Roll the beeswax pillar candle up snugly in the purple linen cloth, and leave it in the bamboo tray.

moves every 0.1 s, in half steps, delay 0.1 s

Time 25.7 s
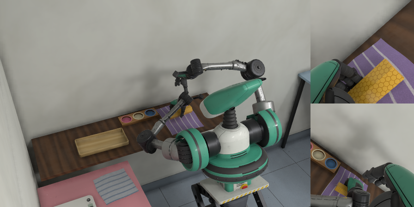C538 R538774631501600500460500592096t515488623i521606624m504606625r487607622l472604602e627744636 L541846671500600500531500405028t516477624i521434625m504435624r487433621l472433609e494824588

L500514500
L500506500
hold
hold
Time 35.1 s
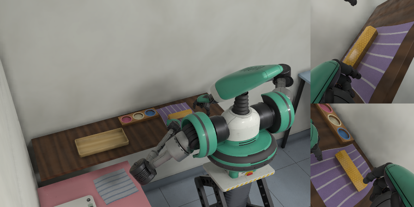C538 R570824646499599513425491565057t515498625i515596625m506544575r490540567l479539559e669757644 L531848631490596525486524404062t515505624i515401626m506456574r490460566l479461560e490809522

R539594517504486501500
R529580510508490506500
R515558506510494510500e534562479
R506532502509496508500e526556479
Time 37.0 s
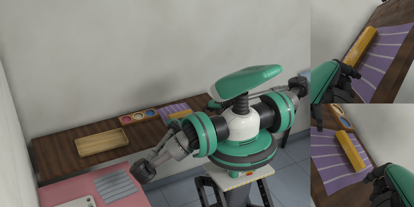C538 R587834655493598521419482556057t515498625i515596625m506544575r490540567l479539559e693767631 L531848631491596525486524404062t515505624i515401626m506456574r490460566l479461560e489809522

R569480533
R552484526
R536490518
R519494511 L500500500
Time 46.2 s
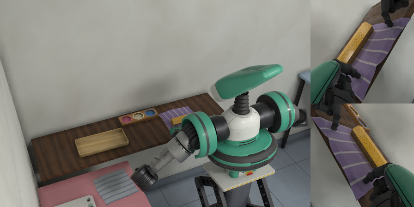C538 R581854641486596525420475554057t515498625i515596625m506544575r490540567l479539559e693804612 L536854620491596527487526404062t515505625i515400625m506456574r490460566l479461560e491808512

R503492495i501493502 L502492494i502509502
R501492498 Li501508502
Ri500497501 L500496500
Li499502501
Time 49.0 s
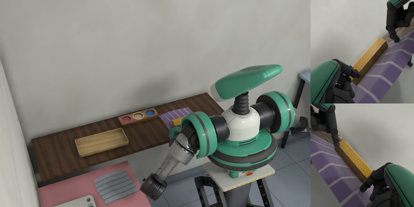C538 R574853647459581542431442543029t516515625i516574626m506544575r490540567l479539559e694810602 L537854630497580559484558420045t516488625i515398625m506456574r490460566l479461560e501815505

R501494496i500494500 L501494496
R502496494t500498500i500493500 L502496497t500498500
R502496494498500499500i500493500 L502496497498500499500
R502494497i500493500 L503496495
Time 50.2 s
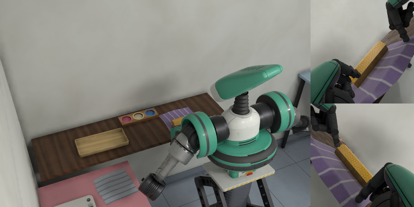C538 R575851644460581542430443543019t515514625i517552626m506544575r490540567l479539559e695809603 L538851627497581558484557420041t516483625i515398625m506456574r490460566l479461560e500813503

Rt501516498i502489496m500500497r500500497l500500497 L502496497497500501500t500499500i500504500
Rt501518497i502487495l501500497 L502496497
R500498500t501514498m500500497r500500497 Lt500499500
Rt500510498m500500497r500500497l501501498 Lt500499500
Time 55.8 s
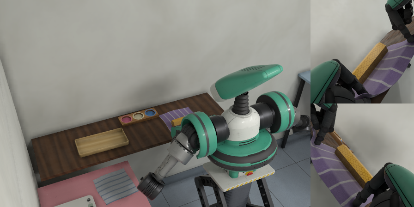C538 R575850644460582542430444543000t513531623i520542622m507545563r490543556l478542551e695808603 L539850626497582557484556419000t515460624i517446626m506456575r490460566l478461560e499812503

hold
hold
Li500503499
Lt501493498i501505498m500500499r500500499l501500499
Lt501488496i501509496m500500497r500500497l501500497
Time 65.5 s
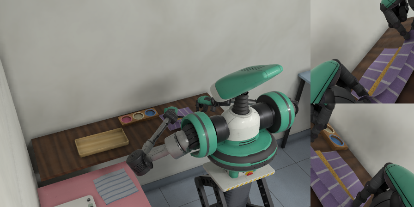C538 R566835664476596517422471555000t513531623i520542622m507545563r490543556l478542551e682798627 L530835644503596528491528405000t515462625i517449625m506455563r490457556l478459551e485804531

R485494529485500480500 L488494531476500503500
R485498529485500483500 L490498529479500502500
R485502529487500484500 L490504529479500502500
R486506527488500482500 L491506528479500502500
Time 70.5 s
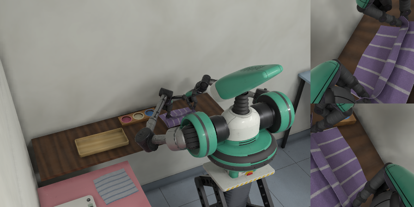C538 R558840680514598490420518557000t513531623i520542623m507545563r490543556l478542551e650792641 L523840659498598482491482402000t515462625i517449625m506455563r490457556l478459551e494801565

R498498506t502493501i497525503m500499507r500499506l501497506 L497498505t500513500i498482500m500500508l501502507
R498498506t502492501i496527502m500500506r500499504l501498507 L498498506t500515500i498481500m500500507r500501504
R498494506502498501500t500494501i497516501m500500505r500500502 L497494505i499488500m500500505r500500502l500500504
R503480507502498504500i498506500r500500502 L496480502504500501500t500504500r500500502l500500502
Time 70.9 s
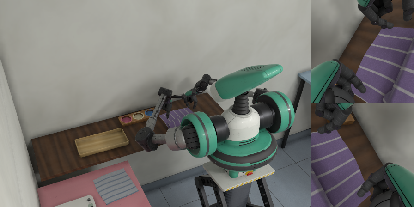C538 R558839681514598490420518557015t515525624i516567625m507544571r490541562l479539558e650792641 L523839661498598482491482402015t515474624i515432625m506456572r490459562l479461558e494800566

R513466506504500508500m500500502r500500502 L497466498510500500500
R540460498508500510500r500500502l500500501 L509466484518500498500r500500502
R563464490509500511500 L522474471527498497500
R573468485509500511500r500499501e595488483 L531480466529500496500r500501501e475512441
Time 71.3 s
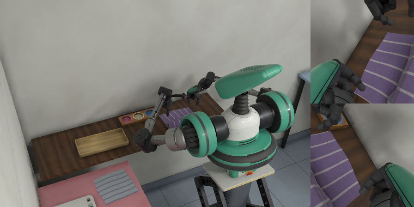C538 R563833682509599494418510557018t515524625i515570626m507543574r490541564l479539559e656791641 L523834659499600492491492401018t515476624i515430625m506457574r490459565l479461560e492800563

R572472484508500510500r500499501 L531482466528500498500r500501501
R558478489506500509500 L524488473521500498500
R541486494503500507500 L517492483516500499500
R521494498501500503500r500500501 L508496491508500498500
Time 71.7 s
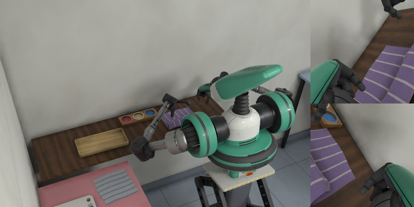C538 R576828680501600500418501557018t515524625i515570626m507543574r490540565l478539560e674789637 L529830654501599511491511401018t515476624i515430625m506457574r490460566l479461560e488803552

hold
L500500500
R498498499500500500500
hold
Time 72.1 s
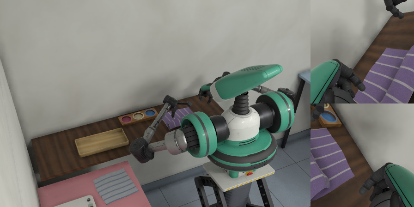C538 R578827680500600500418500557018t515524625i515570626m507543574r490540566l479539560e677788635 L530830653501599513491513401018t515476624i515430625m506457574r490460566l479461560e488803550

hold
Lt500504501i500495501m500500504
Lt500514502i500483502m499496521
R500500500 Lt500527501i504475501m498475542
Lt500530498i506473499m499452546
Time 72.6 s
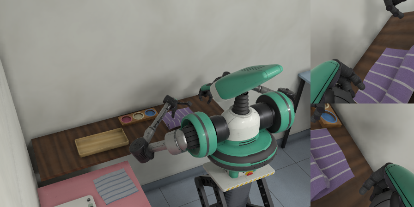C538 R578827679500600500418500557018t515524625i515570626m507543574r490540566l479539560e677788635 L530830653501599513491513401025t515480625i515424626m506457580r490460566l479461560e488803550

Lt500523497i505482498m501442530
Li505488498m502459510
Lm502479500
hold
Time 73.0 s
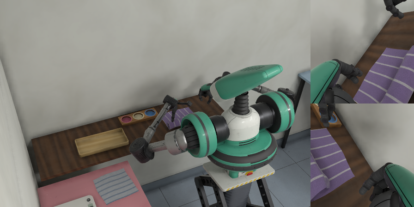C538 R578827679500600500418500557018t515524625i515570626m507543574r490540566l479539560e677788635 L530830653501599513491513401096t515511623i521397625m506400627r490460566l479461560e488803550

R503498499 Lt500498500i501503500m500502499
R518494498 L507502500504494501500t500493501i501508500m500509499
R538488494 L516502501506488502500t500487501i501511500m500511500
R561480493 L526502501511482502500t500485501i500508499m500512500
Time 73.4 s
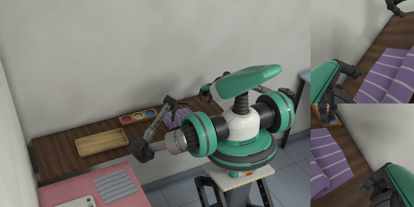C538 R579827679500600500418500557018t515524625i515570626m507543574r490540566l479539560e679788635 L530830653501599514493514401095t515509624i523400626m506398625r490460566l479461560e488804550

R576474492 L532502503515476503500t500491500i500505499m500501500
R580474490 L537504503518472502500t500489501i500504501m500507500r500500499l500500499
R576476489 L538504504519472504500t500498500i500502500m500502500r499500500l500501500
R560480490 L538504504519472504500i500503500m500505500
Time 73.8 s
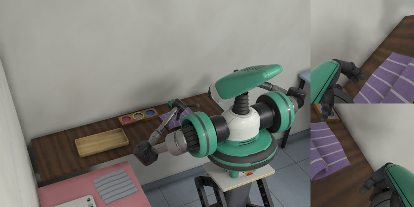C538 R594822678500600500418499558018t515524625i515570626m507543574r490540566l479539560e691782629 L536831655496597523509524403072t515495624i524410625m506406625r490460566l479461559e493809551

R542484495 L537504506518470502500t500493500i500503500m500503500l501500500
R521492498 L537504506518470502500t501478498i499509500m500510499r500499498l501499498
R507498500 L535508505517472504500t500502500i500501500m500501500r501500500l500499500
L527522507514478505500i500498500
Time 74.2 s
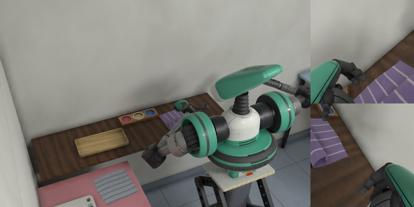C538 R603819677499600500418499558018t515524625i515570626m507543574r490540566l479539560e699777624 L545832656487592536530538413050t515481624i523416626m506416625r490460565l479461558e506819555

L516540509511486502500e528514505
L506544509504492501500r500500501
L500542507
L498538506500500500500
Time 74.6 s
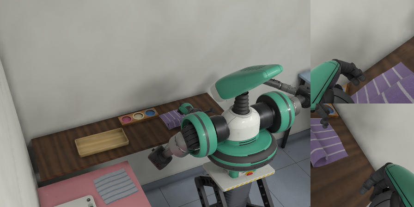C538 R603819677500600500418500558018t515524625i515570626m507543574r490540566l479539560e699776624 L548838658482590539538543418067t515494625i524412626m506412625r490460566l479460559e510821555

L497534505
L498520503
hold
hold
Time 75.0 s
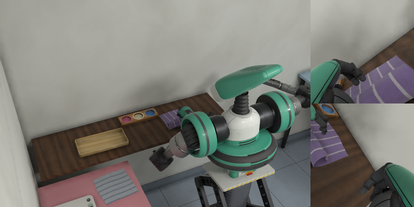C538 R603819677500600500418500558018t515524625i515570626m507543574r490540566l479539560e699777624 L547845659482590539538543418067t515494625i524412626m506412625r490460566l479460560e511822554

hold
Lt500496500i500504500m500506500
L499500502t500490500i500510500m500511500
Lt500489500i500511500m500512500
Lt500490500i500511500m500512500
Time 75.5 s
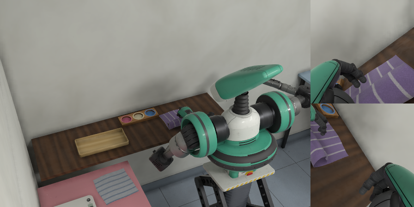C538 R603819677500600500418500558018t515524625i515570626m507543574r490540566l479539560e699777624 L547845659482590539538543418055t515489625i524419626m506419625r490460566l479460560e511822554

Lt500490500i500505500m500505500
Lt500492500i500506500m500505500
Lt500493499i500506499m500504499r500500499
Lt502477494i499515497m499514496r500500497l500500498
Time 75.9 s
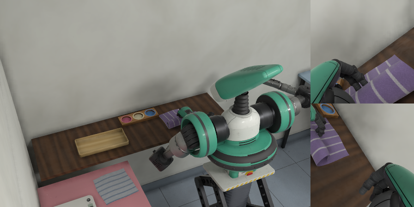C538 R603819677500600500418500558018t515524625i515570626m507543574r490540566l479539560e699777624 L547845660482590539538543418040t515482625i524426626m506427626r490460566l479460560e511822554

Lt504462487i498522494m499521493
Lt504460486i498522494m499520493r500500497l501500497
Lt504462487i498521494r500500497
Lt503464489i498520495m499518494l501499498
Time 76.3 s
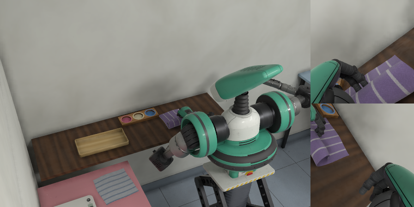C538 R603819677500600500418500558018t515524625i515570626m507543574r490540566l479539560e699777624 L547845660482590540538544418038t515482625i524428626m507430625r490460563l479460557e511822554

Lt502470492i498517496m499516495r500500497l500500498
Lt501476494i498514497m499513496r500500497l500500498
Lt501480496i499512498m499511497l500500498
Lt501484497i499510498m500509498r500499497l500499498
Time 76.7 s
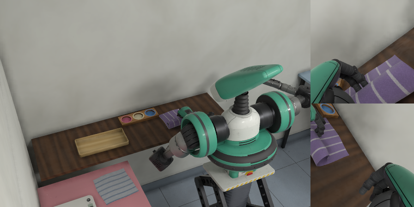C538 R603819677500600500418500558018t515524625i515570626m507543574r490540566l479539560e699777624 L547845660482590540538544418039t515483625i524429626m506430625r491460559l479460554e511822554

L499498502491500496500t500487498i499509498m500507498l500499498
L497498505476500489500t500489499i499507499m500506499
L496496509461500483500r499498500
L496496509450500478500t501484498i499509499m500508498e510478556
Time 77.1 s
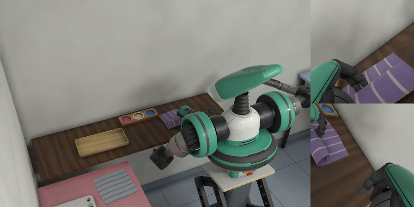C538 R603819677500600500418500558018t515524625i515570626m507543574r490540566l479539560e699777624 L547845660487595529540532414039t515484625i524429626m507430626r491459557l479459552e511821556

L495498511442500475500t501483497i499510498r499498500
L494500513439500472500t501485498i499509498r500499499l500499499
L496504512437500471500t501487498i499508498m499507498e521456575
L498506511439500472500t501488498i499507498m499506498e507436578
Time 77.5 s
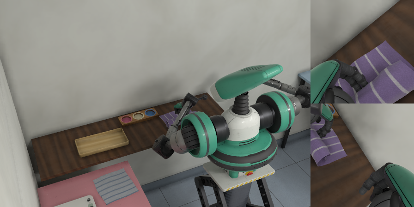C538 R603819677500600500418500558018t515524625i515570626m507543574r490540566l479539560e699777624 L546845661505599488542487410039t515484625i524430626m507430626r490457557l478459552e515816569

L498508511447500475500r500501501l501501501e500428570
L496506509456500479500t501486498i499508498m500507498e506436558
L497502505469500486500t501481497i499510498m500509497e513458538
L499498502486500493500t502475495i499513497m500512496
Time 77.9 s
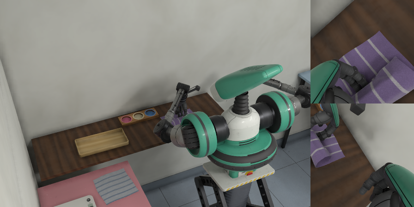C538 R603819677500600500418500558018t515524625i515570626m507543574r490540566l479539560e699777624 L546846662521586453536448422039t515484625i524430626m507431626r490458558l479459552e516803584

L500498500t502473495i499514497r500499499l500499499
Lt502474495m499512496
Lt502475495i498513497r500499498
Lt502479496i498511497m499510497
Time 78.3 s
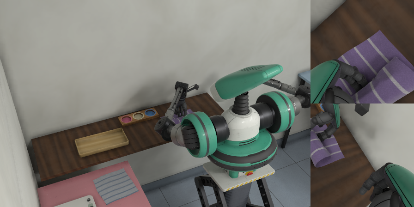C538 R603819677500600500418500558018t515524625i515570626m507543574r490540566l479539560e699777624 L546846662523584450535445424039t515484625i524430626m507431626r490457557l478458552e518800586

Lt501483497i499509498m499508497l500500499
Lt501486498i499508498m500507498
Lt501488498i499507498m500506498l501500500
Lt501492499i499502499m500501499r500501502l500501501
Lt500501500i500492500m500491500r500502506l501501503
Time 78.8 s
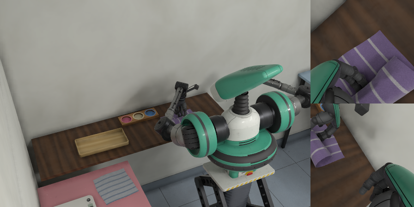C538 R603819677500600500418500558018t515524625i515570626m507543574r490540566l479539560e699777624 L546846662523584450535445424039t515484625i524430626m507431626r490457556l478458551e518800586

Lt500508500i500485500m500484500l501502507
Lt500510499i500485499m500484499l500501505
Li500491499m500490499r500500502l500501503
Lt500503500i500494500r500500502l500500502
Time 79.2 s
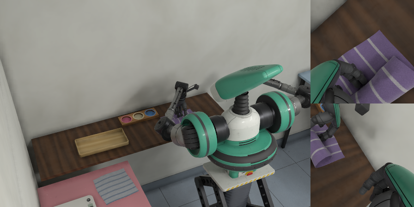C538 R603819677500600500418500558018t515524625i515570626m507543574r490540566l479539560e699777624 L546846662523584450535445424059t515491625i524418625m507416625r490459562l479460557e518800586

Li500495500
Lm499497500r500500502l500500502
Li500494500r500500502
hold
L498500499502500501500
L498498499505500503500i501494500m500498501r500501501
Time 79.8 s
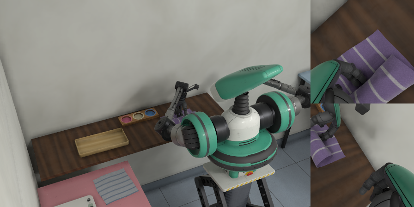C538 R603819677500600500418500558018t515524625i515570626m507543574r490540566l479539560e699777624 L546845662523584451535446424064t514493625i523415625m506413625r490459565l478461559e518800586

L499496497517500507500m500500501
L502494494531500514500m501501500
L502494489544500521500i500501500
L505494486552500524500i500503500
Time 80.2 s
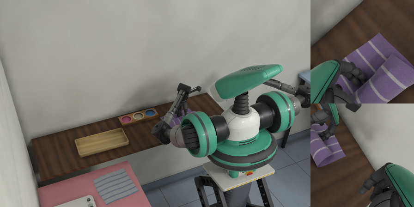C538 R603819677500600500418500558018t515524625i515570626m507543574r490540566l479539560e699777624 L546845662515592465539462416066t515493625i524410625m506413625r490460566l478461559e514803582

L507496486558500525500i500504500m500501500
L507500486561500528500
L506502487560500526500
L506504487556500524500e480520452
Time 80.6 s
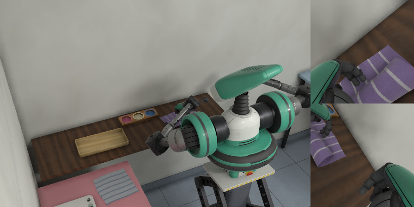C538 R603819677500600500418500558018t515524625i515570626m507543574r490540566l479539560e699777624 L547844660496600507542508409064t515493625i524414625m507414625r490460566l478461559e507810569

L505506489548500521500e486514461
L504506491539500517500
L503504495524500511500
L500502500509500504500
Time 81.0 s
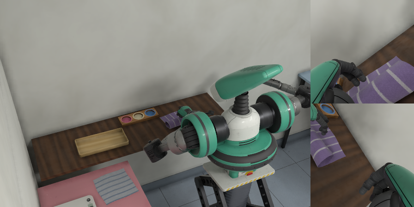C538 R603819677500600500418500558018t515524625i515570626m507543574r490540566l479539560e699776624 L547845659483591538538542417064t515493625i524414625m507414625r490460566l478461559e504814561

L499502502
hold
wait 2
Lt500497499i500506500m500506500
L498500499t500491499i500512500m500511500
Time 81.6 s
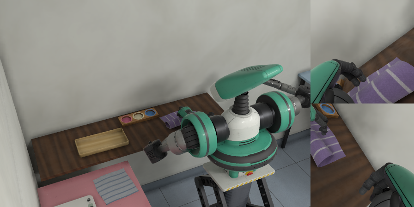C538 R603819677500600500418500558018t515524625i515570626m507543574r490540566l479539560e699777624 L547845659482590540538544418064t515493625i524414625m507414625r490460566l478461559e504815560

Lt500490500i500512500m500512500
Lt500489500i500511500m500511500
L500500500t500491500i500505500m500505500
Lt501495499i499503499m500503499
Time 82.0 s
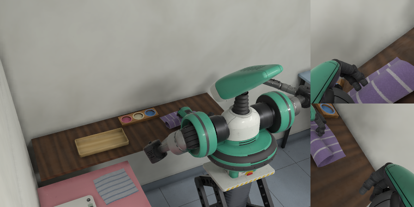C538 R603819677500600500418500558018t515524625i515570626m507543574r490540566l479539560e699777624 L547845659482590540538544418041t514483625i524427626m506427625r490460566l478461559e504815560

Lt502478495i498512497m499511496r500499498l501500498
L499500502498500499500t504464488i498520494m499518493r500500497
L498498503485500494500t504459486i498522494m499520493l501500497
L497496508469500486500i498522494r500500497
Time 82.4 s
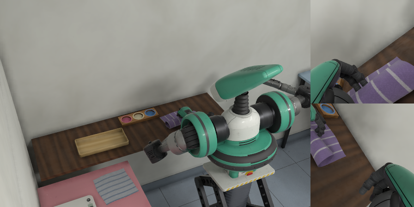C538 R603819677500600500418500558018t515524625i515570626m507543574r490540566l479539560e699777624 L547845660482591538538542418038t515481624i524427625m506428625r490460564l479461557e504815560

L496494509453500480500t504460486m499520493r500500497l500500498
L495496511445500477500t504461486i497523494m499521493r500500497l500500498
L495500511440500474500t504464488i497521495m499519493r500500497l500500498e519472557
L496504512437500471500t503468491i498519496m500517495r500500497l500499498e526468561
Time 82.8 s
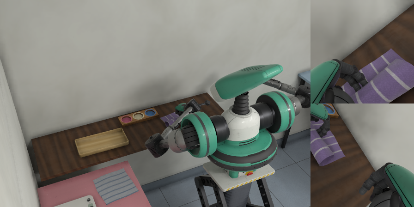C538 R603819677500600500418500558018t515524625i515570626m507543574r490540566l479539560e699777624 L546844661497600506542506409038t515481624i524428625m506429625r491460561l479460555e506811567

L496508512437500471500t502473493i499517496m500515495l500499498e535468563
L496512509440500474500t501477495i499515497m500513496r500499498l500499498e541466560
L497512508450500478500t501480496i499513498m499511497l500499498
L498512506459500482500t501483497i499511498m499509497
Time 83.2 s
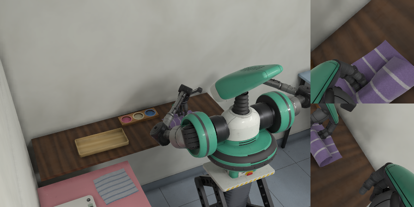C538 R603819677500600500418500558018t515524625i515570626m507543574r490540566l479539560e699777624 L546845662517591463538459417038t515482624i524428625m507429626r491460558l479459552e512804580

L499508502476500489500t501484498m500508498r499499499l500499499
L498504499492500497500t501485498i499509499
Lt502481497i498511498m500509497r499499499
Lt502480496m499509497r500499499
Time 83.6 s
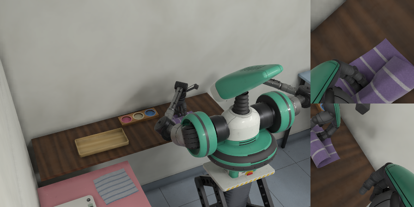C538 R603819677500600500418500558018t515524625i515570626m507543574r490540566l479539560e699777624 L546846662524583450534445424038t514483625i525429626m507430626r490459557l478458551e517800586

Lt502481496r500498499
L500502500t501483497i499509498m499508497
hold
Lt502481497i499510498
Lt502479496i499511497m500509497
Lm500510497
hold
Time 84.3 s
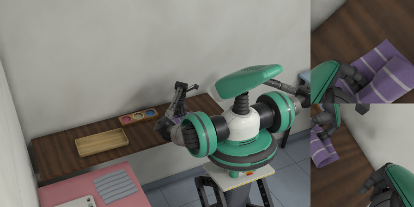C538 R603819677500600500418500558018t515524625i515570626m507543574r490540566l479539560e699776624 L546846662523584450535445424038t514483624i524429626m506430626r490457556l478458551e517800586

Lt502482497i499508498m500507498r500500501l500500501
L501500498502498501500t501494499i499498499m500497499r500502504l501501504
L501500498503498502500t501506500i499487500m500486500r500502508l501502506
L501498498505500503500t501510500i500485500m500484500r500502508l501502506
L501494498514500507500t501513500i500486500m500486500l500501504
